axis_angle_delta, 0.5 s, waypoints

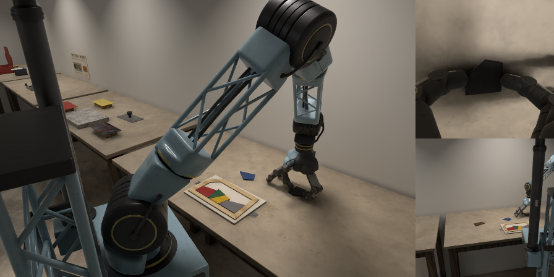R 668 117 12, 0 3 -100, -13 99 3, 47, tips 0 -37 159, 30 116 164, 0 33 160, -30 117 164. Base. Camera -39 -551 641, 42 82 -40, 88 -47 -3

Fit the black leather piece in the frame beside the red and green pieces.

position: -2.0 1.5 5.9; rotation: 0.27 -0.73 -0.63 20.9; gripper: 4.3; thumb: 0.0 0.1 0.0; index: 0.0 -0.1 0.1; middle: 0.0 -0.2 -0.1; ring: 0.0 0.2 -0.1
base: 0.0 0.0 0.0
